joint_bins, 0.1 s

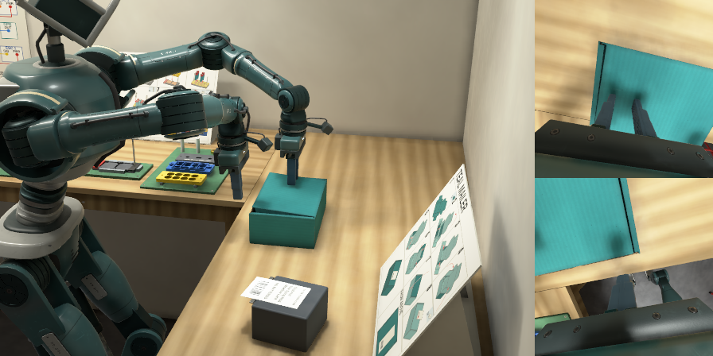R joints 103 8 -107 95 98 -73 92, 419 33 112, 7 0 -100, -12 -99 -1, 0. L joints 102 29 -114 78 104 -75 38, 545 172 100, 0 0 -100, -13 -99 0, 30. Torso joints 407. Base. Camera 599 -1464 779, -7 92 -38, 100 7 0

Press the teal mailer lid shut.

128 129 128 129 128 128 128 0 126 128 128 128 127 130 128 69 128 128 128 128
